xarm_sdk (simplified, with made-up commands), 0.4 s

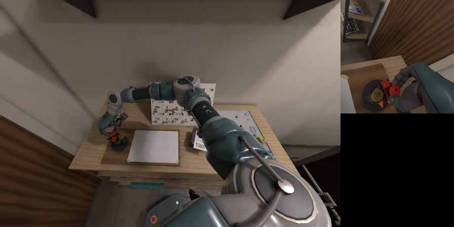R 560 80 145, 0 0 -100, -10 100 0, 21, tips 15 29 125, 24 64 125, 7 65 126, -10 40 66, -22 39 59. Base. Head -29 50. Camera 122 -39 696, 56 -31 -77, -49 -87 0
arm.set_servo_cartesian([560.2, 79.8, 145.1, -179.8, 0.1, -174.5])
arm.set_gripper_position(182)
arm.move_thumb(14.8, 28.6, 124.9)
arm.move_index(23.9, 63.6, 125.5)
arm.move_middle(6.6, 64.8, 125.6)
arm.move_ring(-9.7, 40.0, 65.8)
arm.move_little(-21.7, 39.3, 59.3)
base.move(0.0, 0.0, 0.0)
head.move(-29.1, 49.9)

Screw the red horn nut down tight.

arm.set_servo_cartesian([560.3, 79.4, 145.0, -179.9, -0.1, -175.7])
arm.set_gripper_position(18)
arm.move_thumb(18.0, 60.5, 111.3)
arm.move_index(21.5, 48.0, 119.6)
arm.move_middle(5.0, 49.4, 118.3)
arm.move_ring(-9.7, 40.3, 60.8)
arm.move_little(-20.6, 40.3, 56.0)
base.move(0.1, 0.0, 0.0)
head.move(-29.0, 50.0)
